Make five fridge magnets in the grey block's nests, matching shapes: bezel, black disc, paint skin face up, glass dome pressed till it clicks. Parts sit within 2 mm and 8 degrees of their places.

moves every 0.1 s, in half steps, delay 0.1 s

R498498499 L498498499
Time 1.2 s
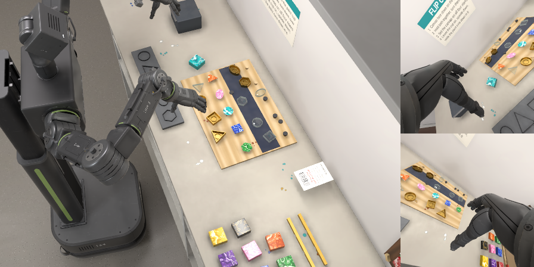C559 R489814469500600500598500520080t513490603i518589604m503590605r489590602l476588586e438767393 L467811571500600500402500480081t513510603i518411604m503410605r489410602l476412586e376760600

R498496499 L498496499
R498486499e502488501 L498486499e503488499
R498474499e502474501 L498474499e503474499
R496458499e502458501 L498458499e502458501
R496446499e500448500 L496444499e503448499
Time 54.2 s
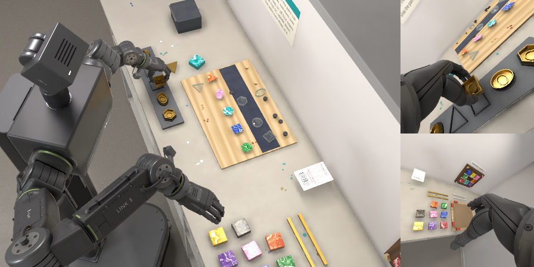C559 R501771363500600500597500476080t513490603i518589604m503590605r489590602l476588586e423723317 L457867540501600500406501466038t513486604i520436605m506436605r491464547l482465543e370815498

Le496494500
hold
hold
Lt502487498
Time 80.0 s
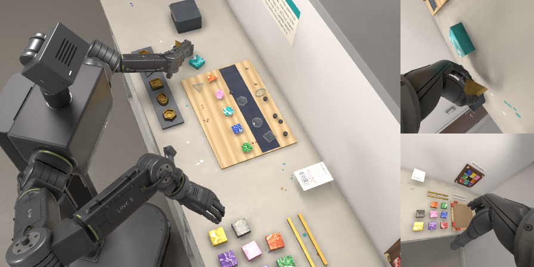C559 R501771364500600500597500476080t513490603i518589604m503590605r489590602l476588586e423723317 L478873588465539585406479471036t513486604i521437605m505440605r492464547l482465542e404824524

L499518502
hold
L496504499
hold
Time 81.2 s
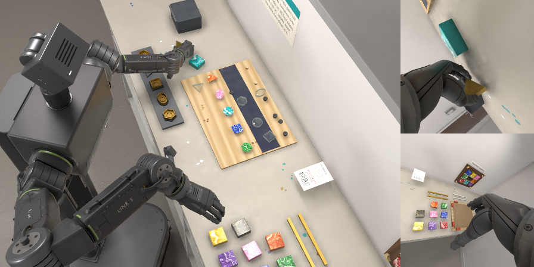C559 R501771364500600500597500476080t513490603i518589604m503590605r489590602l476588586e423723317 L478876591465539585407479471035t514486604i521437605m505440605r492464547l482465542e406825524

L496500539507502503500t500489498
L494502528511504504500
L495502519511504504500
L495502513511504504500t499489498
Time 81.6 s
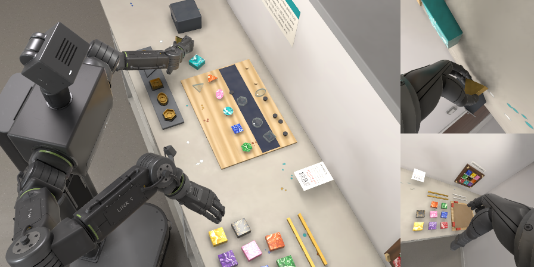C559 R501771364500600500597500476080t513490603i518589604m503590605r489590602l476588586e423723317 L478876597466534587407478472035t515486604i521437605m505440605r492464547l482465542e408824526

L496502509509502504500
L495506507
L497508503
L496508500
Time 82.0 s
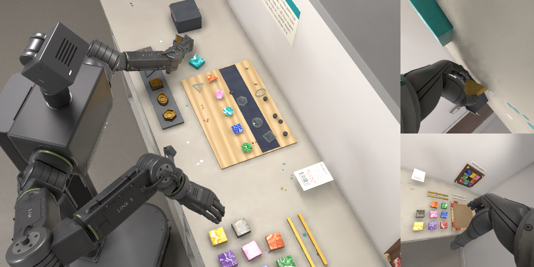C559 R501771364500600500597500476080t513490603i518589604m503590605r489590602l476588586e423723317 L478876599466530589407478472035t513486604i521437605m505440605r492464547l482465542e409824526

hold
L496502500t502492499i499504499m501503499
Lt503491499i499505499m501504499
Lt504489499
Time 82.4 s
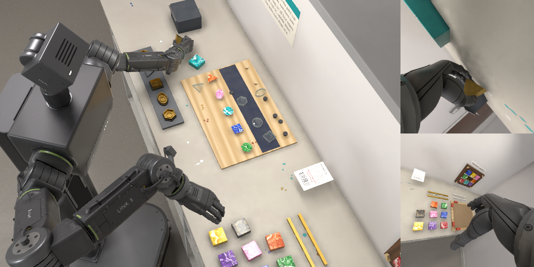C559 R501771363500600500597500476080t513490603i518589604m503590605r489590602l476588586e423723317 L477877599466529589407478472036t511486604i521437605m505440605r492464547l482465542e410825526

Lt504488499i498506500m500506499
Li498506499m500506498
L498500499500500500500
Lt505488498
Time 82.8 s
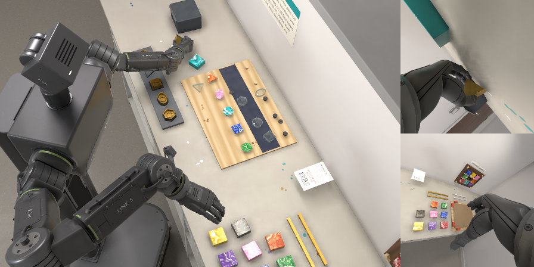C559 R501771363500600500597500476080t513490603i518589604m503590605r489590602l476588586e423723317 L477877599466529589407478472035t511486604i521437605m505440605r492464547l482465542e410825526

hold
L502500501t502494500i499503500m500503500
L506500502t499500500i500500501m500500501
L512498502t500501500i500499500m500499500
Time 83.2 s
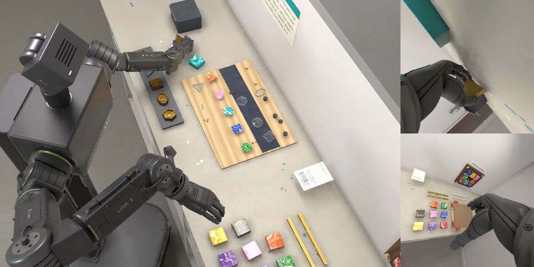C559 R501771363500600500597500476080t513490603i518589604m503590605r489590602l476588586e423723317 L477877599466529589407477472036t511487604i521437605m504440605r492464547l482465542e410825526

L516498502t500501500i500498500m500498500
L522498500t501502500i500498499m500497499
L523498500t500503500i500497500m500497500
L522496500t501507500i499491500m500489500r500500502l500501503
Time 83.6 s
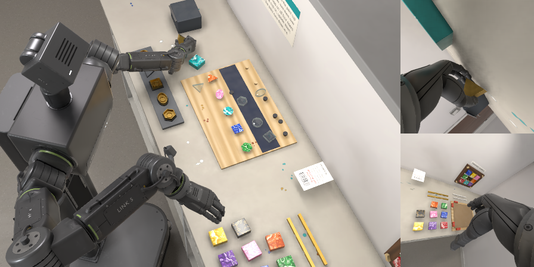C559 R501771364500600500597500476080t513490603i518589604m503590605r489590602l476588586e423723317 L480877599466529589407477472041t511489604i521435605m504437605r492464547l482465542e412825526

L517494500t501512500i499487500m501485500r500501503
Li499489500m501487500r500502506l501502505
L504496500t501506500l500501502
Lr500500503l501502503
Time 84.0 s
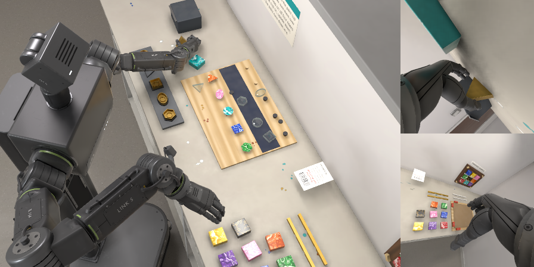C559 R501771364500600500597500476080t513490603i518589604m503590605r489590602l476588586e423723317 L483877600466529589407478472066t512500605i520422605m505422605r492466552l482466547e415825526

Lr500500502
hold
Lr500500502l500500501
hold
L498498499
Ll500499501
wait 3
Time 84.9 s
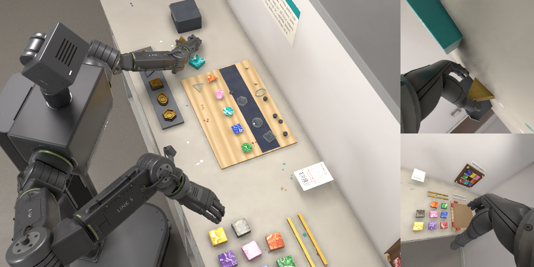C559 R501771364500600500597500476080t513490603i518589604m503590605r489590602l476588586e423723317 L484877600466529589407478472068t512502605i520421605m505421605r492466556l482467550e415825527

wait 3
L496492499493498495500
L494484498486498491500
L490472498476496484500
L485464499467494479500
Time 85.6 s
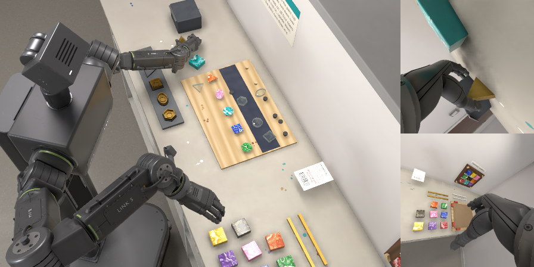C559 R501771364500600500597500476080t513490603i518589604m503590605r489590602l476588586e423723317 L483876599466534588406479472068t512501605i520421605m505421605r492466556l482467550e414825527

L478462500460492476500
L475462503456492475500
L473468504455492472500e456454530
L472472506457492473500
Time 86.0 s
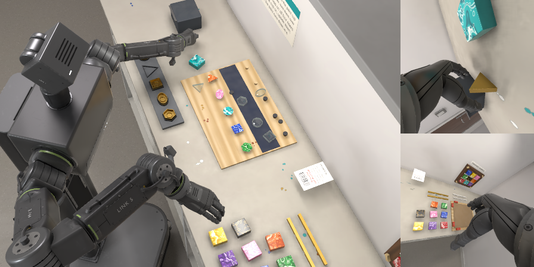C559 R501771364500600500597500476080t513490603i518589604m503590605r489590602l476588586e423723317 L480871599468556577405485472068t513501605i520421605m505421605r492466556l482467550e408820530

L467478509457492473500
L461480513457492473500
L458480514455492472500
L456478513455492472500
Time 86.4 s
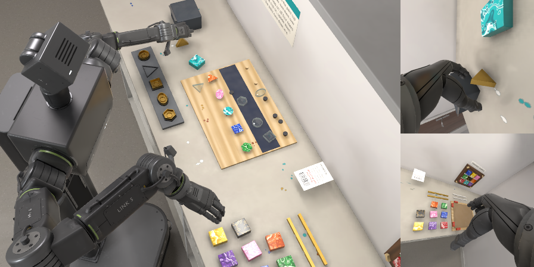C559 R501771364500600500597500476080t513490603i518589604m503590605r489590602l476588586e423723317 L475868601476579557405493470068t513501605i520421605m505421605r492466556l482467550e399811536

L461480513456492475500e468456518
L466486511460492476500e477472508
L469498508470494482500e485492499
L473510504480496486500e491506490
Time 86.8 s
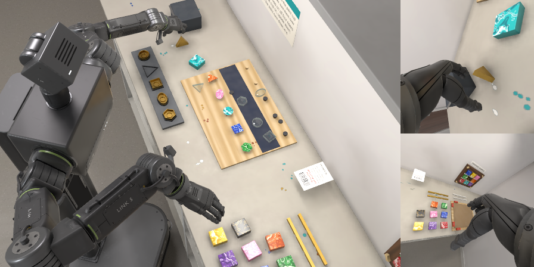C559 R501771364500600500597500476080t513490603i518589604m503590605r489590602l476588586e423723317 L470866602485591538405498468068t513501605i520421605m505421605r492466556l482467550e396805538

L478522500e496524481
L487528495
L495524485
L502514479
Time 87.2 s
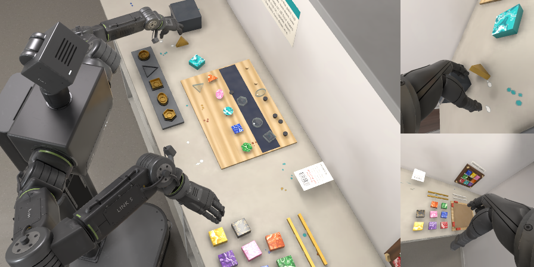C559 R501771364500600500597500476080t513490603i518589604m503590605r489590602l476588586e423723317 L467870602489594532406500467068t513501605i520421605m505421605r492466556l482467550e395807536

L505504476
L507500475
L507498475
L507496477
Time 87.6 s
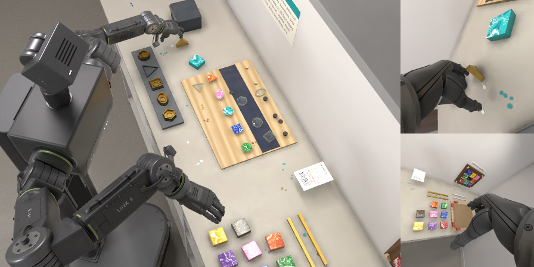C559 R501771364500600500597500476080t513490603i518589604m503590605r489590602l476588586e423723317 L468871598489594532406500466068t513501605i520421605m505421605r492466556l482467550e394810533

L507486477
L504478478
L502478484
hold
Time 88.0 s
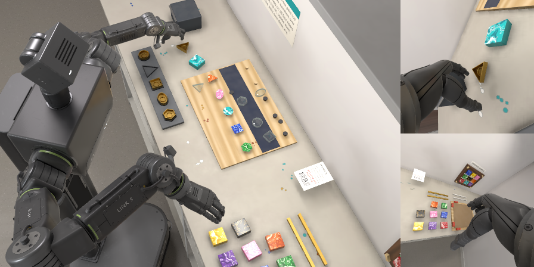C559 R501771364500600500597500476080t513490603i518589604m503590605r489590602l476588586e423723317 L469869594489594532406500466068t513501605i520421605m505421605r492466556l482467550e393811532

hold
hold
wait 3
L503498499496494499500t500495500i500504500m500505500
L508496501493490495500t500490500
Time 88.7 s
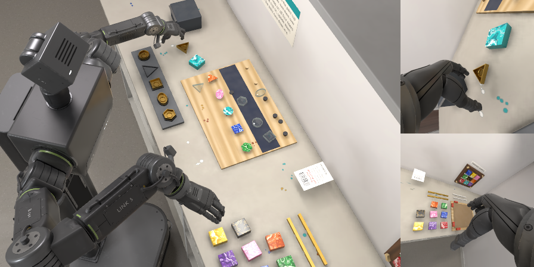C559 R501771364500600500597500476080t513490603i518589604m503590605r489590602l476588586e423723317 L469868594489594532406500466068t513501605i520421605m505421605r492466556l482467550e393811532

L515496501488480491500t500495500i500504500m500505500
L520496503485472490500t500496500i500504500m500505500
L526496504482466487500t500497500i500504500
L528496504480464486500t500500499i500499500m500501500
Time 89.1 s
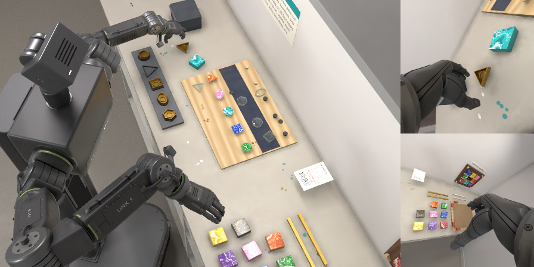C559 R501771364500600500597500476080t513490603i518589604m503590605r489590602l476588586e423723317 L472868594490596525410501456054t513494605i520427605m505428605r492466556l482467550e396814532

L526498506480462486500t500495500i500502500m500502500r500500499l500500499
L524498505480462486500t500499500m500501500r499500500l500501500
L520500503480462486500t500496500i500502500m500502499l500501500
L516502502480464486500t500501500i500502500m500500499
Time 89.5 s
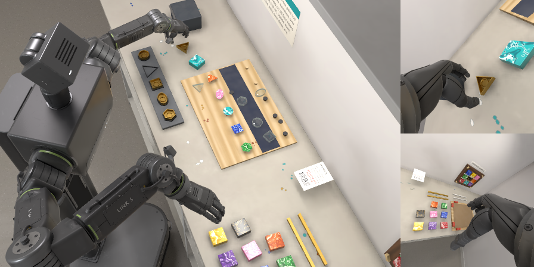C559 R501771364500600500597500476080t513490603i518589604m503590605r489590602l476588586e423723317 L476868595493599513420502440049t513491604i520428605m505430605r492466555l482467550e401817531

L518508503482468487500i500501500
L521516502485474490500m500499501l500499500
L519526501
L513530501495492496500r501500500
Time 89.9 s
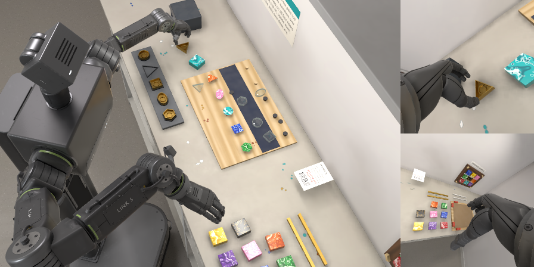C559 R501771364500600500597500476080t513490603i518589604m503590605r489590602l476588586e423723317 L480869595499600502432500427049t513491604i520430605m505430605r491466556l482468550e406820530

L506524500
hold
L498504499
hold
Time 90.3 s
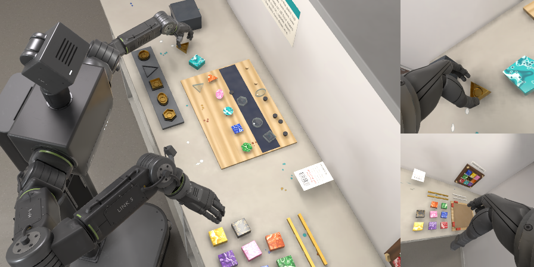C559 R501771364500600500597500476080t513490603i518589604m503590605r489590602l476588586e423723317 L482873595500600499435500424049t513492604i520430605m505429606r492466556l482467550e409822529

hold
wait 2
L496510499502500501500
L496520499
L496526499
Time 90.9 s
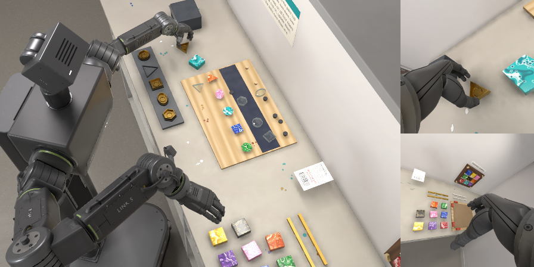C559 R501771364500600500597500476080t513490603i518589604m503590605r489590602l476588586e423723317 L481874595500600500435500424049t513492604i520430605m505429606r492466556l482467550e410822529

L496526499t500497500i500502500m500503500
L498518499t500495500i500505500m500505500
L498512499t500495500m500506500
Lt500495500i500505500m500506500
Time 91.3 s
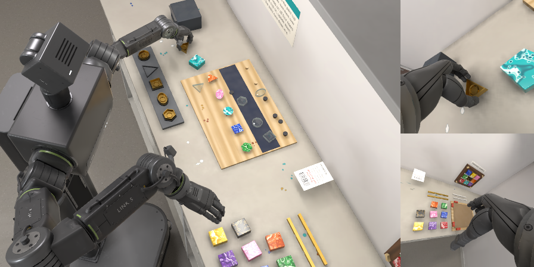C559 R501771364500600500597500476080t513490603i518589604m503590605r489590602l476588586e423723317 L481878595500600500435500424042t513488604i520433605m505434606r492466556l482467550e411823529

Lt500496500i500505500m500506500
Lt500501500i500500499m500506500
Lt500499500i500501500m500502499
Lt500493499i499503499m500502498r500500499l501500499
Lt501489499i499505500m500502499r500500497l501500498
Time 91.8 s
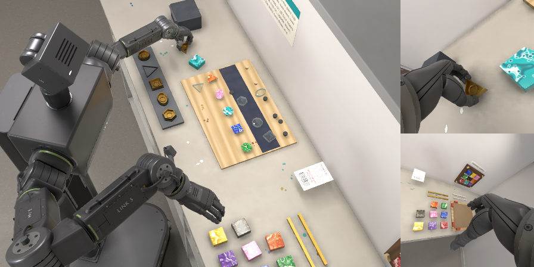C559 R501771364500600500597500476080t513490603i518589604m503590605r489590602l476588586e423723317 L481879595500600500435500424039t513488605i520435605m505438606r492466556l482467550e411823528

Lm500503499
Lm500504499l500500498
L498486499t500491499i499506499m500505499r499500498l500500498
L498468499r499500498
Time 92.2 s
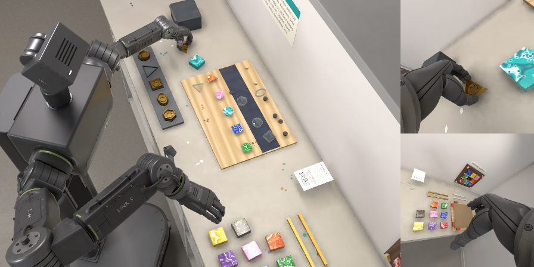C559 R501771364500600500597500476080t513490603i518589604m503590605r489590602l476588586e423723317 L481879595500600500435500424037t513486605i520436606m505437605r492466553l482467548e411823528

L488444491m501505499r500500498l500500498
L474428477500504500500t500490499r500500498
L456430459500512500500t500490498r500500498l500499498
L439450442500526500500t501488498m500506498r500500498
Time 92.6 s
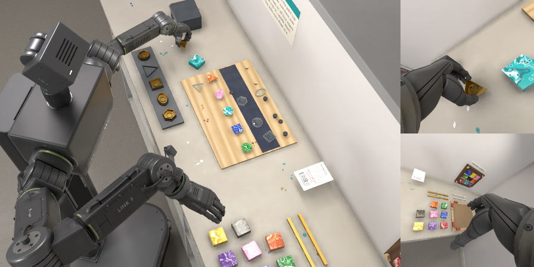C559 R501771364500600500597500476080t513490603i518589604m503590605r489590602l476588586e423723317 L480870593500600500434500425036t513486605i520437605m505438605r492466550l482467545e408822529

L423474428500536500500i499506499r500499498l500499498
L410490416500542500500
L403496407500544500500r500499499
L398498403498544499500r500499499l500499499e391468432
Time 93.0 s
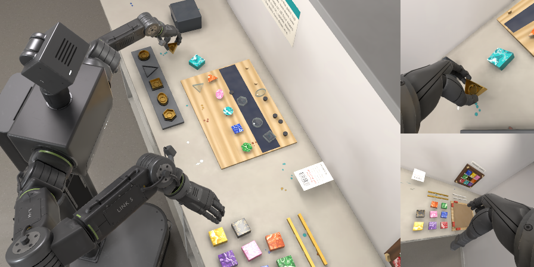C559 R501771364500600500597500476080t513490603i518589604m503590605r489590602l476588586e423723317 L468866582500600501421500438036t513486604i520437605m505438605r492465548l482465543e392819524

L402498409498542499500e408474426
L415500420498540499500e425476433
L434508438498530499500e445478449
L456520458498520499500
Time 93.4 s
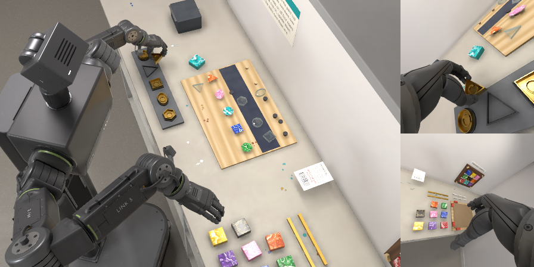C559 R501771363500600500597500476080t513490603i518589604m503590605r489590602l476588586e423723317 L453866568500600501410501457036t513486604i520437605m505438605r492465547l481465543e377814513

L475524475
hold
L495510496
hold
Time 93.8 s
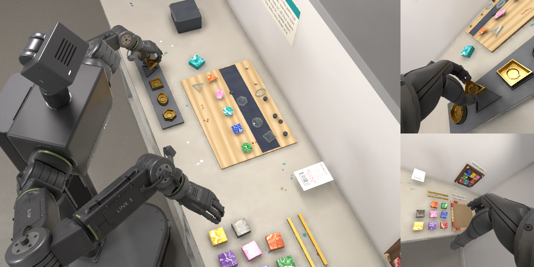C559 R501771364500600500597500476080t513490603i518589604m503590605r489590602l476588586e423723317 L449869564500600500407501463036t513486604i520437605m505438605r492465547l481465543e373813509

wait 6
L500500500
hold
hold
L490504492
L482508485498502499500
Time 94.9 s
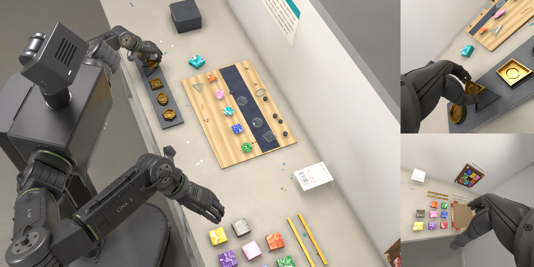C559 R501771364500600500597500476080t513490603i518589604m503590605r489590602l476588586e423723317 L449869564500600500407500463036t513486604i520437605m505438605r492465547l481465543e373813508

L479516483
L483524487
L490526492
L497526497t500491498i499505499m501504499r500499500
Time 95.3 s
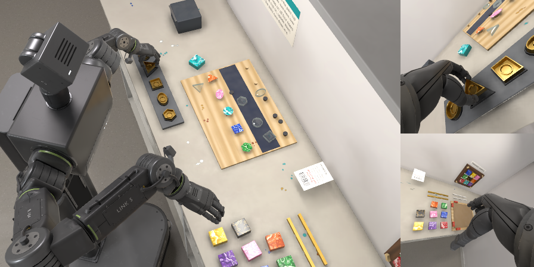C559 R501771363500600500597500476080t513490603i518589604m503590605r489590602l476588586e423723317 L447871562501600500407500464036t513486604i520437605m505438605r492465547l481465543e371813506

L498518499t500497500i500502500m500501500r500499500
L500512500t500501500i500499500m500499500r500501500
Lt500501500i500498500m500499500r500501500
Lt500501500i500498500m500498500
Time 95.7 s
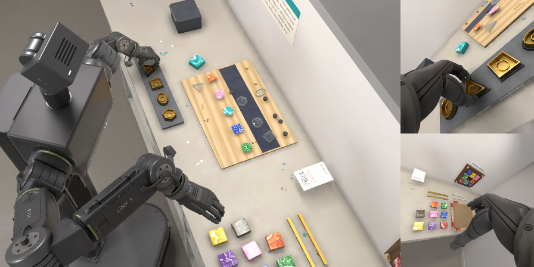C559 R501771364500600500597500476080t513490603i518589604m503590605r489590602l476588586e423723317 L446875562501600499407500464038t513487605i521436605m505437605r492465547l481465543e372814506

Lt500502500i500497500m500497500
Lt500505500i499494500m500493500r500500501l500501501
Lt500505500i499493500m500491500r500502502l501502502
Li500496500m501492500r500501505l501502504
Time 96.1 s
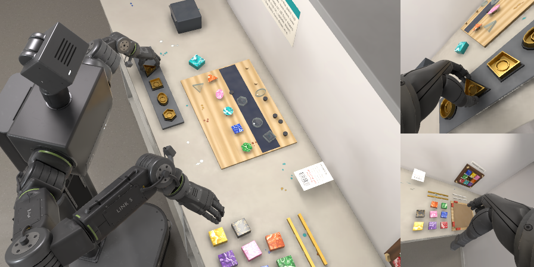C559 R501771363500600500597500476080t513490603i518589604m503590605r489590602l476588586e423723317 L446875562501600500407500464044t513490604i520432605m505434605r492465547l481465543e372814506

Li500499500m501496500l500501503
Lm501500500r500500503
Lr500500502l500500503
hold
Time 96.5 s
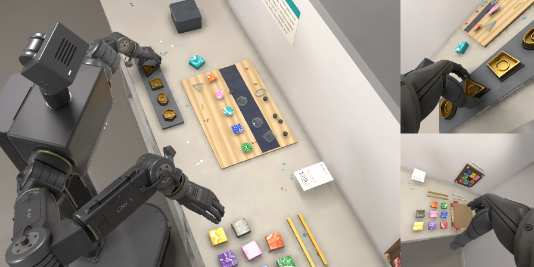C559 R501771364500600500597500476080t513490603i518589604m503590605r489590602l476588586e423723317 L446875562501600499407500464053t512493604i520428605m506427605r492466553l482467547e372814506

Lr500500503l501500503
Lr500500502
L497492501
L497480501
L498470499
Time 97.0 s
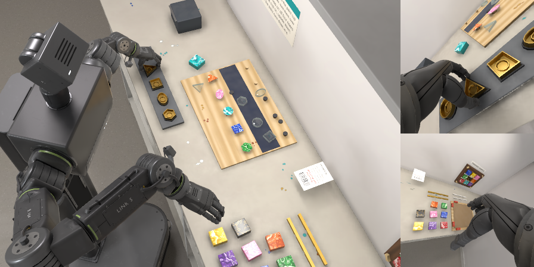C559 R501771364500600500597500476080t513490603i518589604m503590605r489590602l476588586e423723317 L446875562501600499407500464053t512493604i520428605m506428605r492466555l482467550e372814506

L498466499
L498472499
hold
L500492500
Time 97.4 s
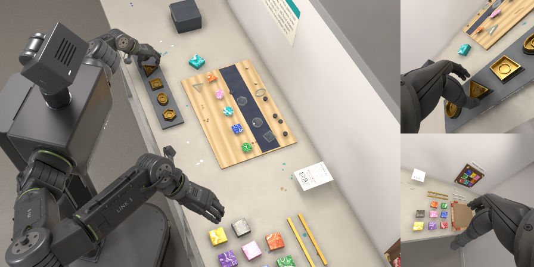C559 R501771364500600500597500476080t513490603i518589604m503590605r489590602l476588586e423723317 L446870562501600500407500464053t512493604i520428605m506428605r492466555l482467550e371812506

hold
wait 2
Li500499500m499501500
Lt500504501i498495501m499511497
Lt500510500i496489500m499528483
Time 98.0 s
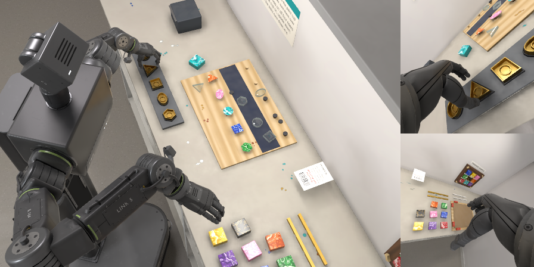C559 R501771364500600500597500476080t513490603i518589604m503590605r489590602l476588586e423723317 L446869562501600499407500464053t512493604i520428605m506428605r492466555l482467550e370812506

Lt500514499i494486499m500532467
Lt500513498i495489498m500521464
Li498494498m500508476
Li498498499m501502490
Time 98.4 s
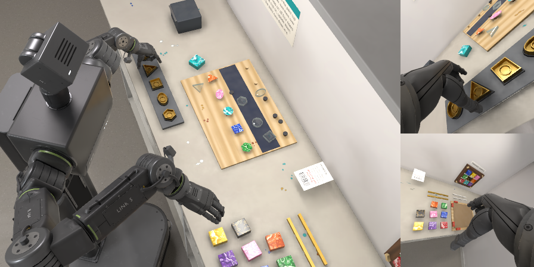C559 R501771364500600500597500476080t513490603i518589604m503590605r489590602l476588586e423723317 L446869562501600499407500464057t512507604i514413605m505462573r492466555l482467550e370812506

Lm500501496
Li499498499
Lm500500499
hold
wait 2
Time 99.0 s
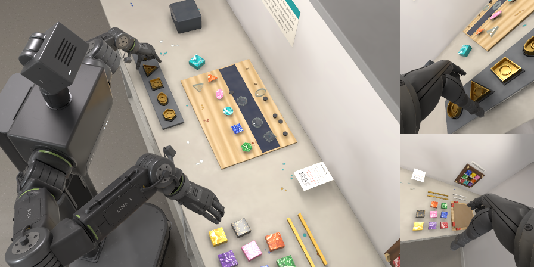C559 R501771364500600500597500476080t513490603i518589604m503590605r489590602l476588586e423723317 L446869562501600499407500464059t512511603i513414605m505464562r492466555l482467550e370812506

hold
L517500494500496500500t500493501i500503500
L540500485500494500500t500490499i500508497
L572500474500488500500t500487494i500511491
L599500465500486500500t500487488i500509489
L616500459500482500500t500490488i500509488e576574493
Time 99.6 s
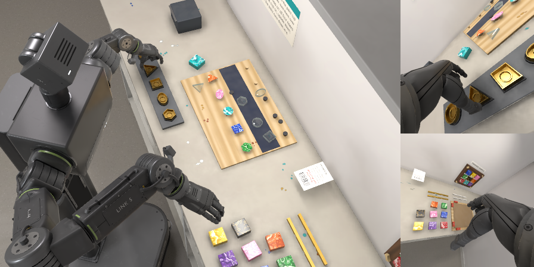C559 R501771364500600500597500476080t513490603i518589604m503590605r489590602l476588586e423723317 L453870559500600499408500460040t513498600i513426600m505464562r492466555l482467550e375817507

L627500459502480501500t501489493i501510494e585568502
L630500458502478501500t501491497i501506498e583550523
L630500456502480501500t500497499i500501499e584540532
L630498456501480498500t500500499i500502499e597544522
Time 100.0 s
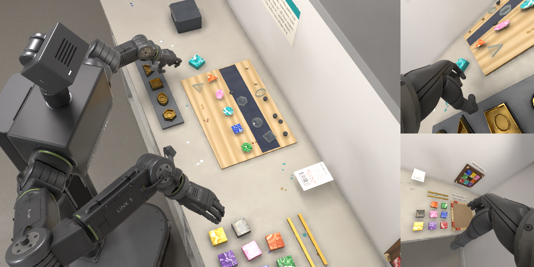C559 R501771363500600500597500476080t513490603i518589604m503590605r489590602l476588586e423723317 L470870553500600499412499452024t513486591i513436592m505464562r492466555l482467550e385825507

L629498455501480498500t500498500i500504500
L629498455501480498500
L629500455501480498500t500498500i500501500
L629500453500480500500t500499499i500503499
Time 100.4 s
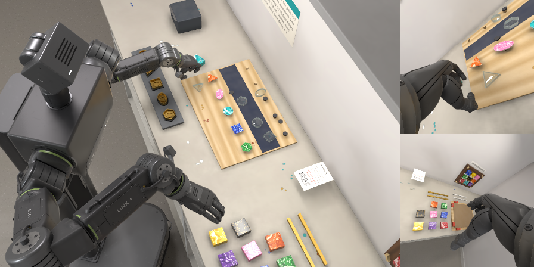C559 R501771364500600500597500476080t513490603i518589604m503590605r489590602l476588586e423723317 L491871546500600500418500442020t513484591i514439592m505464562r492466555l482467550e401832509

L629500455500480500500i500500499
L629498455500480500500i500502500e637524461
L626500456501480498500i500499500e635516455
L612506459501482498500
